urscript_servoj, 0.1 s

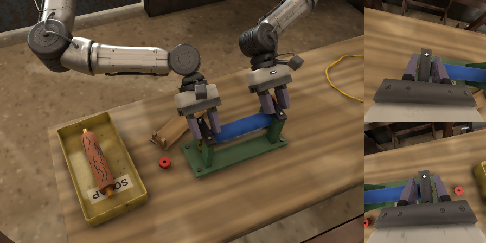R joints 70 25 -79 91 -153 72 70, 676 -91 129, 75 0 -66, 0 -100 0, 39. L joints 72 28 -83 92 29 -70 -108, 674 108 129, 75 0 -66, 0 -100 0, 33. Torso joints 338. Base. Camera 1078 -319 738, -58 24 -78, 38 93 0
servoj([1.2170, 0.4442, -1.3752, 1.5819, -2.6699, 1.2514, 1.2133]) # right
rq_move(149) # right
servoj([1.2624, 0.4940, -1.4465, 1.6100, 0.4978, -1.2137, -1.8780]) # left
rq_move(165) # left
set_torso([0.338])
set_base([0.000, 0.000, 0.0000])

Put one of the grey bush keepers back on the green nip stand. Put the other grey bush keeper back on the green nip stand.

rq_move(142) # right
servoj([1.2626, 0.4935, -1.4467, 1.6092, 0.4964, -1.2134, -1.8779]) # left
rq_move(147) # left
set_base([0.000, 0.000, 0.0001])
